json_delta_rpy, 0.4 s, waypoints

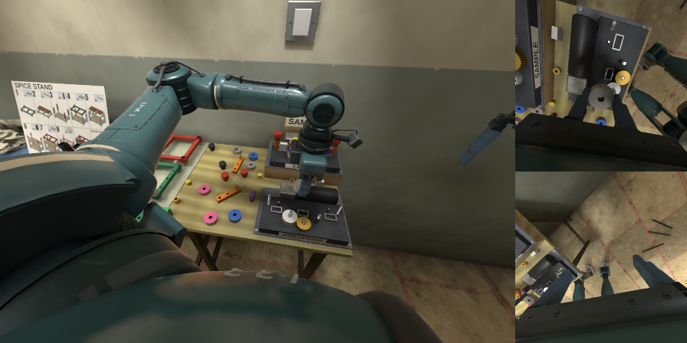R 546 -194 263, 0 0 -100, 0 -100 0, 110. L 407 125 142, 0 0 -100, -90 -44 0, 40. Base. Camera 96 48 476, 59 42 -69, 58 -81 0

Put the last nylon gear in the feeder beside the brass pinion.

{"right": {"position": {"x": 0.1, "y": -0.1, "z": -0.4}}, "left": {"position": {"x": -9.7, "y": -66.2, "z": -29.2}, "rotation": {"roll": -0.3, "pitch": -0.1, "yaw": 0.0}, "grip": 0.34}}
